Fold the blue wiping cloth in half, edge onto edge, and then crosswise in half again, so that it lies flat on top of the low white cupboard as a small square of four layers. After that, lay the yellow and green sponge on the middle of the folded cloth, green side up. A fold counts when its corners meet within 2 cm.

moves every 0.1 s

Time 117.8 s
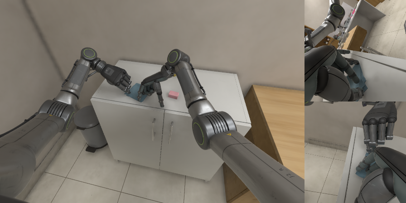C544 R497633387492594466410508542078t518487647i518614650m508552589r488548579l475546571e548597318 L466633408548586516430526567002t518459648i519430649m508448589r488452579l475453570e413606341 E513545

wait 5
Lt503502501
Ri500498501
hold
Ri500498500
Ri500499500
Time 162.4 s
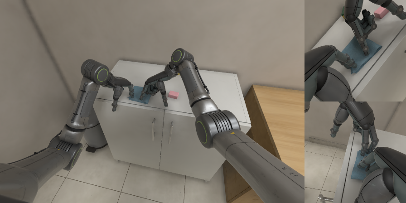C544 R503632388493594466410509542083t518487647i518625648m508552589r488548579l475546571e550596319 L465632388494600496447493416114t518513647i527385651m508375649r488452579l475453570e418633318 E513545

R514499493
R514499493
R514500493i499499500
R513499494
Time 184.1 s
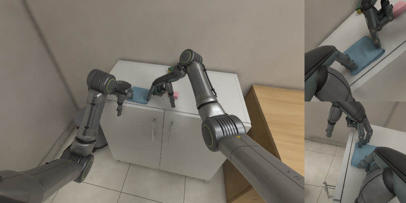C545 R511634386493593465410509542083t518487647i518624648m508552589r488548579l475546571e556601318 L467635384495600503470501405112t518513647i527389651m507376649r488452579l475453570e429641309 E513545

R501489500 L501493501i501495499
R502480498500501500500 L500483500i500497500
R504472497500503499500 L498474501i500498500
R509467496501507498500 L495467502i500494499
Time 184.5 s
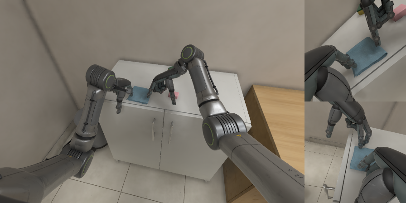C544 R512627386493593465411510544083t518487647i518624648m508552589r488548579l475546571e556599318 L467629385495600502469500405114t518513647i528385651m507376649r488452579l475453570e428638313 E513545

R513464496501512496500 L491464504i501492498
R517463495501516495500 L486464505i501493498
R519463494501519494500 L485466506
R520464494500520494500 L486472505
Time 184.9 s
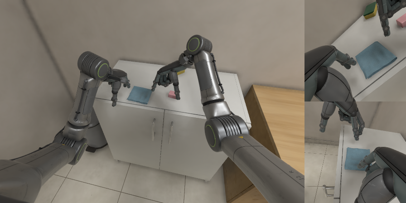C544 R516615385492594468420513559083t518487647i518624648m508552589r488548579l475546571e558600318 L463618387495600502469500405114t518513647i529376649m507376649r488452579l475453570e422630322 E513545

R519465494500520494500 L490478503
R516471495500516495500 L494486501
R512478496500512496500
R508486497
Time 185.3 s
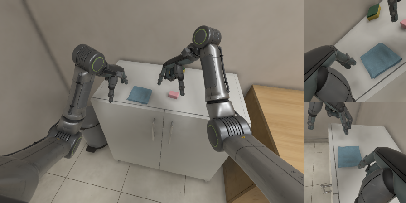C544 R521607384491595470433517572083t518487647i518624648m508552589r488548579l475546571e560601318 L460614388495600502469500405114t518513647i529376649m507376649r488452579l475453570e417625326 E513545

R504492498500504499500
hold
hold
hold
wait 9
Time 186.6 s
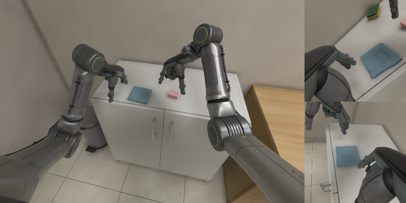C544 R522606384491595470434517573083t518487647i518624648m508552589r488548579l475546571e560600318 L460614388495600502469500405114t518513647i529376649m507376649r488452579l475453570e417625326 E513545

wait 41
Li498499500m500506500
Li495499499m499534495
Li492500499m499562470
Li492500499m500559450
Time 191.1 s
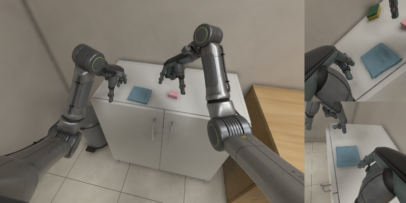C544 R522606384491595470434517573083t518487647i518624648m508552589r488548579l475546571e560600318 L460614388495600502469500405092t518513647i522376648m507430629r488452579l475453570e417625326 E513545

Li497500500m499531451
Li497499500m501509476
Lm501503492
Lm501501495
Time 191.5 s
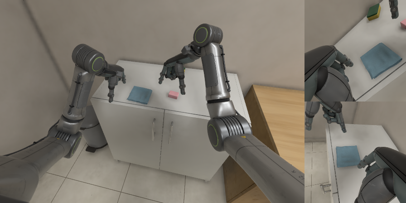C544 R522606384491595470434517573083t518487647i518624648m508552589r488548579l475546571e560600318 L460614388495600502469500405082t518513647i518376648m507449593r488452579l475453570e417625326 E513545

hold
R503499498 L502498500t500498501i500502501
R509498496500501500500 L505497503500498499500
R520496494499503501500 L510495506501496497500t500496501
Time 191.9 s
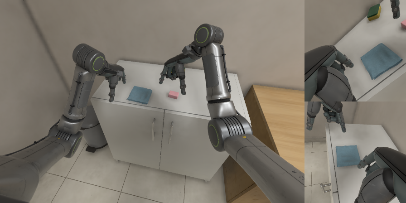C544 R523606384491595470435517574083t518487647i518624648m508552589r488548579l475546571e561600318 L461614389495600502470500405080t518511647i518378649m507448589r488452579l475453570e418625326 E513545

R536493490499506502500 L518492512501492493500i500502501
R552491486498509503500 L526490517502489490500i500504501
R563490483498510504500 L533488523503486488500t500498501i500503501
R570490481497511505500 L538487526503484486500t500494502i500504501m500500498r500500498l500500499
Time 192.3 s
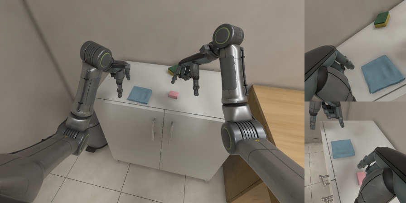C544 R538603380485594470441516579083t518487647i518624648m508552589r488548579l475546571e572603316 L469611394506600503482504402074t518508648i518384650m507448589r488452579l475453570e424625328 E513545

R572489480497512506500 L542489529504482485500t500498500i500497499m500499500r500501500l500500501
R573488479496512505500 L545492531504482485500t500498499i500501499
R573487478496512505500 L548496533504481485500t500498499m500500501r500500501
R572487478496512504500 L551499535504481485500t500495499i500503499
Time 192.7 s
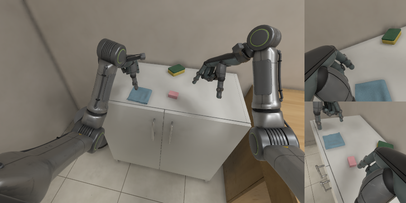C544 R560600374476592469451516586083t518487647i518624648m508552589r488548579l475546571e594605311 L484609405521597509502508400069t518503648i518385649m507448589r488452579l474453571e438624330 E513545

R570488478496512504500 L552501535504481484500t500498499i500504500
R565489480496511504500 L553502536505482484500t500496500i500505500
R553491484497509503500 L552503536505482484500t500495500i500506500
R539493488498506503500 L553503536505481484500t500497500i500503500r500500499l500500499
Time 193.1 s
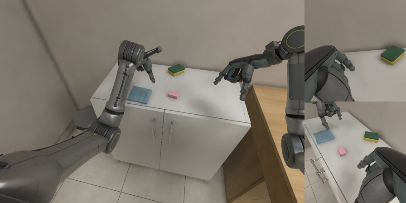C544 R579597368469590470461517590083t518487647i518624648m508552589r488548579l475546571e614603303 L501609417535592517523510403060t518498648i518392649m507448589r488452579l474453571e454623330 E513545

R522495493 L552504536504481485500t500492501i500507501m500500497r500500497l501500498
R510497496499502501500 L552504535504481485500t500498500i500503500m500500499r499500500l500501500
L549504533504482485500t499500500i500499500m500500501r500500501
L545503530504484486500t500498500i500502500m500500501r500500501l501500500
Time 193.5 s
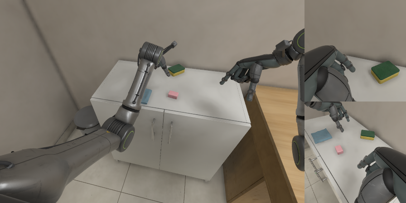C544 R583596367467589469463517591083t518487647i518624648m508552589r488548579l475546571e619602300 L517611429545585528543507410056t518495648i518394649m507448588r488452578l474454571e467618329 E513545

L535502523504487489500t500500499i500501500m500500501l501500500
L525501516503491492500t500501500i499500500
L514500509t500495500i500505500m500500499r500500499l500500499
Lt500499500i500500499m499500500r500500501l500499500
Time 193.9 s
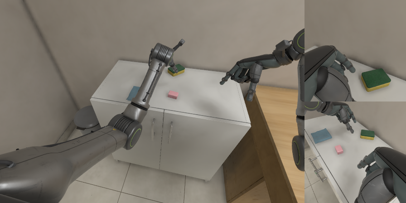C544 R583596367467589469463517591083t518487647i518624648m508552589r488548579l475546571e619602300 L526611434549580534552505415050t518492648i518398650m507448588r488452578l475454570e474615329 E513545

Lt500495500i500503500m500500499r500500499
R499499499 Lt500502500i500497500m500500501r500500501l500500501
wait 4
R498499499 L498499499
R497499500 L497499500
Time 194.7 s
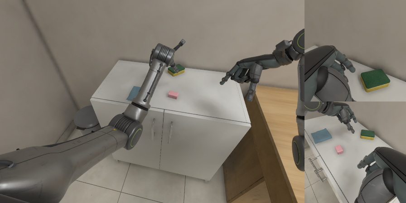C544 R583596367467589469463517591083t518487647i518624648m508552589r488548579l475546571e619602300 L526611434549580535553505415053t518493648i518396649m507448589r488452579l475453571e475614329 E513545

hold
hold
hold
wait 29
L501501505i500499500
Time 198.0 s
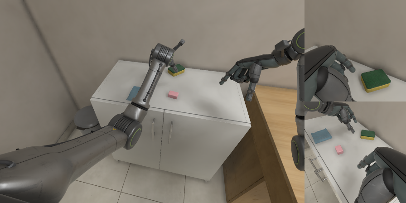C544 R582596367467589469463517591083t518487647i518624648m508552589r488548579l475546571e619602300 L526611435549580535553505415053t518493648i518396649m507448589r488452579l475453571e474614329 E513545

L505505512501499499500t500502500i500498500
L510511525
L515516535502499498500
L518518541i500499500
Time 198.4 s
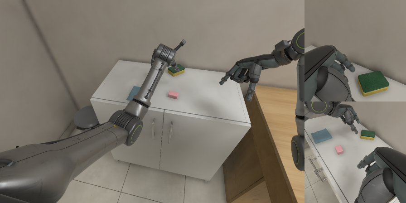C544 R582596367467589469463517591083t518487647i518624648m508552589r488548579l475546571e619602300 L529614441549579536553505415055t518494648i518394649m507448589r488452579l475453571e475611332 E513545

L519520543502499498500
L517520539
L515521534502499498500
L511523524
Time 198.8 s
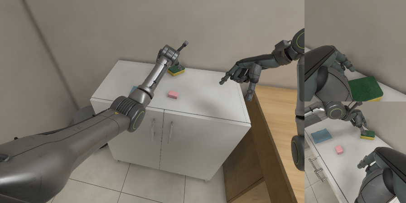C544 R582596367467589469463517591083t518487647i518624648m508552589r488548579l475546571e619602300 L535621454550578537554505416056t518495648i518394649m507448589r488452579l475453571e478599339 E513545

L508524514
L505524507t500499500i500501500r500500499
L504522503t500495500i500505500m500500497r500499497l500500498
L503517501t500499500i500502500m500500499r500499500l501500500
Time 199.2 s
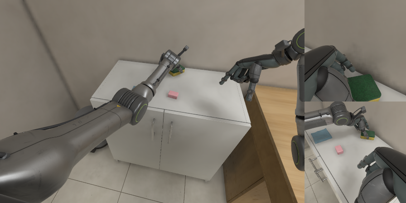C544 R582596367467589469463517591083t518487647i518624648m508552589r488548579l475546571e619602300 L538629459551577538554505416053t518493648i518395649m507448588r488452578l474453571e480593341 E513545

L502511500r500500501
Lt500496500i500504500r500500501l501500500
Lt500501500i500500499m500500501l499500500
Lt500501500i500499500l499500500
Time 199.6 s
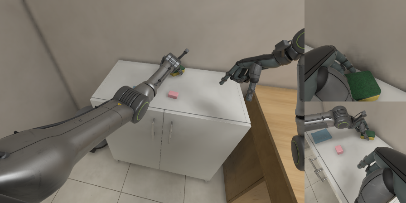C544 R582596367467589469463517591083t518487647i518624648m508552589r488548579l475546571e619602300 L539632459551577538554506416049t518491648i518399649m507448588r488452578l475453571e481591341 E513545

Lt499500500i500501500
Lt500496499i500504500l501500500
Lt500496500
Lt500499500i500503500
Lt500495500i500507500m500500497r500500498l500500498
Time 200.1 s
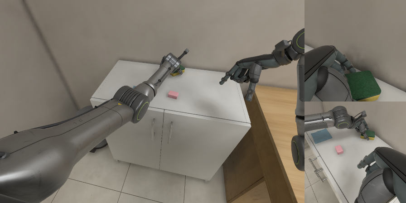C544 R582596367467589469463517591083t518487647i518624648m508552589r488548579l475546571e619602300 L539632459551577538554506416046t518489648i518401649m507448588r488452578l475453571e481591341 E513545

Lt500498500i500502500m500500501r500500501l500501500
Lt500498500i500502500m500500501r500500501l500500501
Lt500498500i500499500l500500501
Lt500499500i500501500
Lt500496500i500502500
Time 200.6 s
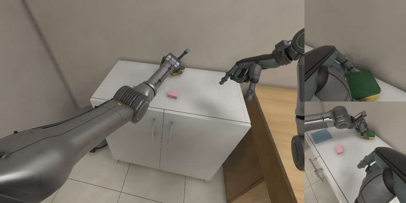C544 R582596367467589469463517591083t518487647i518624648m508552589r488548579l475546571e619602300 L539632459551577538554506416040t518485648i518405649m507448588r488452579l474454571e482591341 E513545

Li500504500m500500499r500500499
Lt500493500i500507500m500500496r500500496l501500497
Lt500493500i500507500
Lt500493499i501507499m500500496r500500496l501499497
Lt500492499i501507499m500500496r500500497l501499497
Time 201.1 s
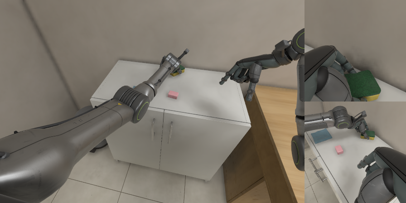C544 R582596367467589469463517591083t518487647i518624648m508552589r488548579l475546571e619602300 L539632459551577538554506416033t518481648i518411649m507448583r489452574l475453567e482591341 E513545

Lm500500496r500500497
Lm500500496r500500497l500500497
Lt500494500i500505500m500500496r499499497l500500497
Lt500494500i500506500m500499497r499499497
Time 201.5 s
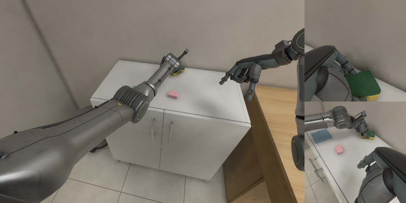C544 R582596367467589469463517591083t518487647i518624648m508552589r488548579l475546571e619602300 L539632459551577538554506416031t518479648i518412649m507448579r489452571l475453564e481591341 E513545

Lt500493499l500499498
Lt500492499i500507499r500499498
L498499498r500498499l500499499
Lt500493499i501507499
Lt500493499
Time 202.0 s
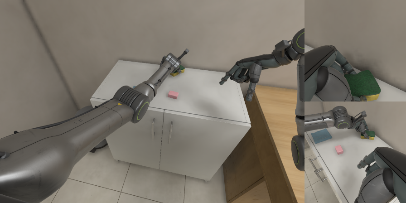C544 R582596367467589469463517591083t518487647i518624648m508552589r488548579l475546571e619602300 L539632459551577538554506416028t518477648i518415649m507447577r488449569l474451562e481591341 E513545

hold
Lt500493499
Lr500500499
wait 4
L498498497
hold
L498498496
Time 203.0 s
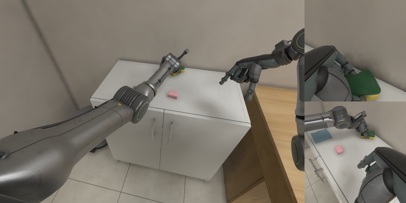C544 R582596367467589469463517591083t518487647i518624648m508552589r488548579l475546571e619602300 L539632459551577538554506416027t518476648i518415649m507447577r488449568l474451562e481592341 E513545

Li500506499
hold
hold
Lt500493499
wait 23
L498494497
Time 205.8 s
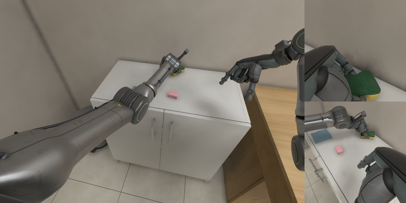C544 R582596367467589469463517591083t518487647i518624648m508552589r488548579l475546571e619602300 L539632459551577538554506416027t518476648i518416649m507447577r488449568l474451562e481592341 E513545

L496488496
L494478494
L491469492500501500500
L486466486500504500500
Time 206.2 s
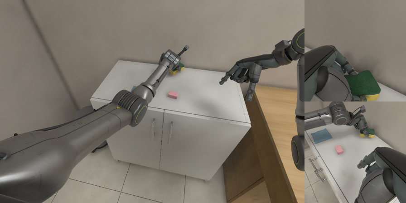C544 R582596367467589469463517591083t518487647i518624648m508552589r488548579l475546571e619602300 L537625457551577538554506416027t518476648i518416649m507447577r488449568l474451562e480595340 E513545

L480469481500508500500
L473475474500513500500
L466480468500517500500
L461484464500521500500
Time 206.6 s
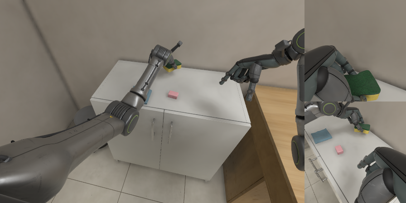C544 R582596367467589469463517591083t518487647i518624648m508552589r488548579l475546571e619602300 L530618451554578533545506411027t518476648i518416649m507447577r488449568l474451562e472605338 E513545

L458486461500523500500
L457487459499525500500
L456488458499525500500
L456491458499524499500
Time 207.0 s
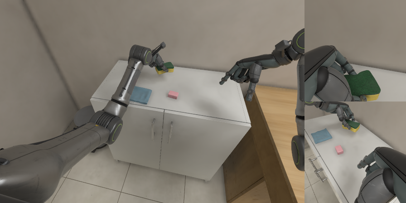C544 R582596367467589469463517591083t518487647i518624648m508552589r488548579l475546571e619602300 L516614437560578517520506402027t518476648i518416649m507447577r488449568l474451562e456616335 E513545

L456495458499523499500
L456500457499522499500
L456505457499521500500
L456508457499521500500
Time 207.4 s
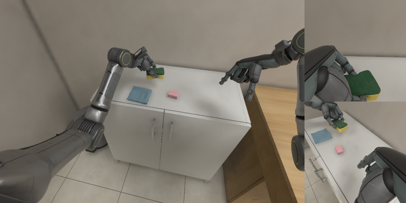C544 R582596367467589469463517591083t518487647i518624648m508552589r488548579l475546571e619602300 L503614423563578503497506400027t518476648i518416649m507447577r488449568l474451562e438622332 E513545

L456510457500520500500
L457510458499520499500
L458510459499518499500
L464508466499516499500
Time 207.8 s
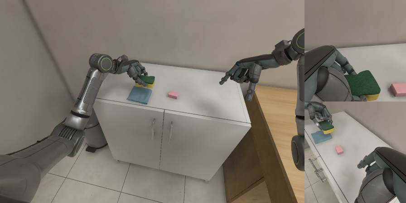C544 R583596367467589469463517591083t518487647i518624648m508552589r488548579l475546571e619602300 L492617412562578492480506402027t518476648i518416649m507447577r488449568l474451562e420625327 E513545

L472506473499512500500
L483503483499508500500
L491501490
hold
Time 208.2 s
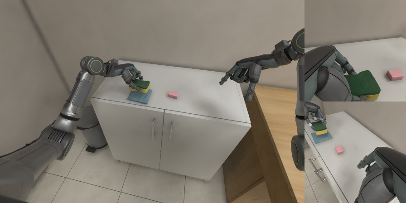C544 R583596367467589469463518591083t518487647i518624648m508552589r488548579l475546571e619602300 L484619405561578485469505405027t518476648i518416649m507447577r488449568l474451562e410625324 E513545

hold
L499499499500501500500
hold
hold
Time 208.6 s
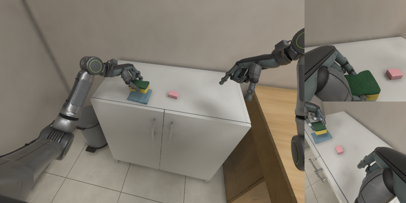C544 R583596367467589469463518591083t518487647i518624648m508552589r488548579l475546571e619602300 L484619404561578484469505405027t518476648i518416649m507447577r488449568l474451562e410625324 E513545

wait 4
L500500499
L501503499
L501509499
L501516499
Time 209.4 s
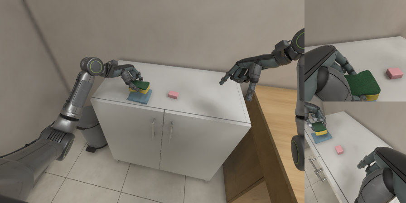C544 R583596367467589469463517591083t518487647i518624648m508552589r488548579l475546571e619602300 L484621404561578484468505405027t518476648i518416649m507447577r488449568l474451562e410625324 E513545

L501521500500500499500
L501522500
L500519500
L500514499
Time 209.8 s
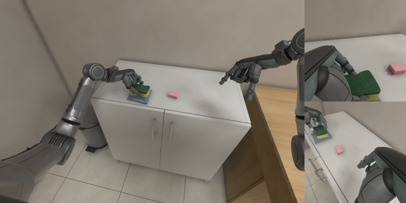C544 R583596367467589469463518591083t518487647i518624648m508552589r488548579l475546571e619602300 L485628405561577484468505405027t518476648i518416649m507447577r488449568l474451562e411628321 E513545

L500510499
hold
hold
L500500499
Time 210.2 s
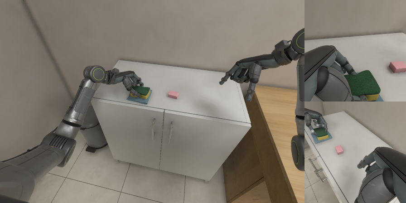C544 R583596367467589469463518591083t518487647i518624648m508552589r488548579l475546571e619602300 L485630405561577484468505405027t518476648i518416649m507447577r488449568l474451562e411630320 E513545

hold
hold
hold
hold
L501499500
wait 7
Li501505499r500500501l500500501
Lt500496500i501502500m500501505r500502503l501501502
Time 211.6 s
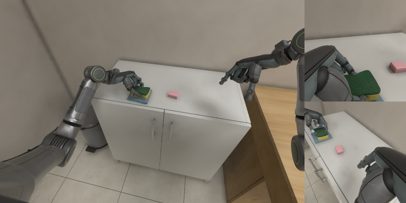C544 R583596367467589469463517591083t518487647i518624648m508552589r488548579l475546571e619602300 L485630405561577484468505405027t518476648i518416649m507447577r488449568l474451562e412630320 E513545

Lt499501500i500496500m500500507r500501504l501502506
Lt500502500i500495500m500500507r500502508l500501504
L499499498501499501500t500501500i500496500m500500507r500501507l500501503
Lt500503500i500496500r500502506l500500502
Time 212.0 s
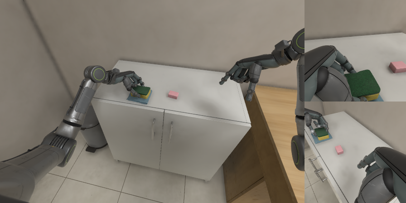C544 R583596367467589469463518591083t518487647i518624648m508552589r488548579l475546571e619602300 L485630405561577484469505405034t518480648i518408649m507448586r488452577l474453567e412630320 E513545

Lr500500503
L500498499500500500500r500500501l501500502
Lt500503500i500497500l500500502
Lr500500499l500500502
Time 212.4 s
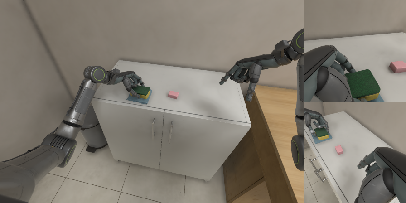C544 R583596367467589469463517591083t518487647i518624648m508552589r488548579l475546571e619602300 L485630405561578485469506405040t518484648i518404649m507448589r488452579l475453570e412630320 E513545

L500499499t500504500i500496500
hold
Li500499500
hold
Lt500503500i500498500
hold
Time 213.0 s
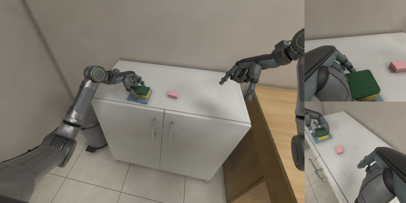C544 R583596367467589469463517591083t518487647i518624648m508552589r488548579l475546571e619602300 L485630405561578485469506405047t518489648i518400649m507448589r488452579l474453571e412630320 E513545

Li500498500
hold
Lt500503500i500497500
Li500497500
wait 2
L500497499t500503500i500497500
L499495499
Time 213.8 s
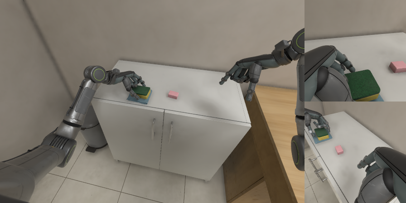C544 R583596367467589469463518591083t518487647i518624648m508552589r488548579l475546571e619602300 L485630405561578485469505405054t518493648i518395649m507448589r488452579l474453571e412630320 E513545

L498487499t500503500i500497500
L497477499t500503500i500497500
L496467500t500503500i500497500
L494460500500500501500t500504500i500496500
